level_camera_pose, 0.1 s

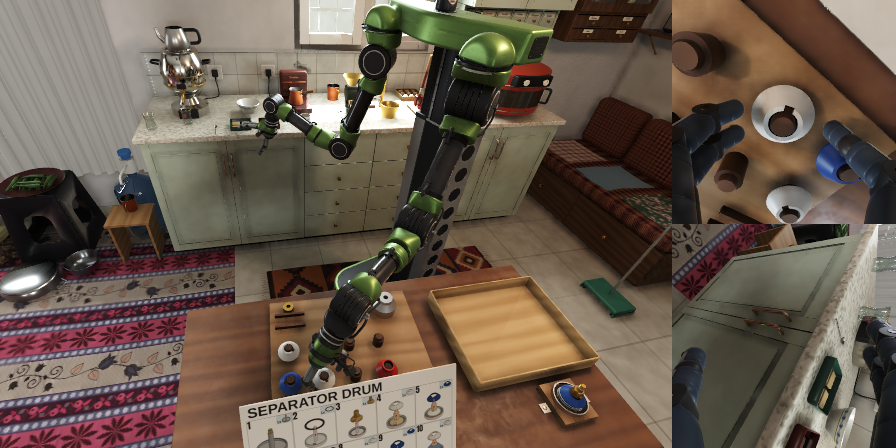R -360 751 1511, -74 62 26, -59 -79 20, 126, tips 0 -75 146, 12 74 147, -12 74 147. L 19 851 430, 0 100 0, -72 0 -69, 64, tips 0 41 145, 12 -40 147, -12 -40 147. Base. Camera 902, 4 64 77, 100 -6 0
R410688628426562526441421520126t500500500i500500500m500500500 L505713357500600500428500431064t500500500i500500500m500500500 B500500500

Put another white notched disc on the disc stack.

L504717357500600500428500431065
